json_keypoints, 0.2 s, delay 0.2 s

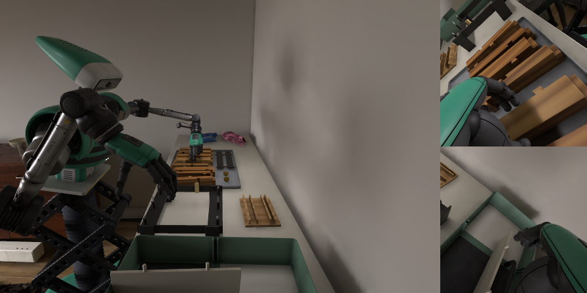R 400 -523 297, -1 0 -100, 100 -2 -1, 96, tips 15 -12 123, 21 106 124, 4 106 125, -13 107 122, -28 104 102. L 451 369 50, 1 0 -100, 1 100 0, 49, tips 15 -15 124, 24 -78 125, 6 -79 125, -10 -40 67, -21 -39 60. Base. Camera 541 -1058 566, 4 95 -30, 100 -4 0
{"right": {"points": [401.1, -523.4, 417.3, 342.5, -522.4, 297.7, 458.4, -524.2, 297.0], "thumb": [15.0, -12.1, 123.0], "index": [21.1, 105.7, 124.2], "middle": [4.0, 106.3, 125.3], "ring": [-12.5, 106.7, 121.6], "little": [-28.1, 104.4, 102.2]}, "left": {"points": [450.3, 369.0, 169.5, 451.5, 403.2, 49.5, 450.8, 334.4, 49.6], "thumb": [14.9, -14.9, 124.1], "index": [23.8, -78.4, 125.4], "middle": [5.9, -79.0, 124.9], "ring": [-10.0, -40.4, 66.6], "little": [-21.5, -38.8, 60.0]}, "base": [0.0, 0.0, 0.000]}

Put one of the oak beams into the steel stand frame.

{"right": {"points": [400.9, -523.5, 417.5, 342.2, -522.5, 297.8, 458.2, -524.3, 297.2], "thumb": [14.9, -12.0, 123.1], "index": [21.1, 105.6, 124.3], "ring": [-12.6, 106.7, 121.6]}, "left": {"points": [449.1, 368.8, 169.5, 450.6, 400.4, 49.5, 449.9, 337.0, 49.6], "thumb": [14.9, -18.9, 124.1], "index": [23.8, -74.4, 125.4], "middle": [5.9, -76.0, 124.9], "ring": [-10.0, -40.8, 65.8], "little": [-20.6, -38.8, 59.7]}, "base": [0.2, -0.2, 0.000]}
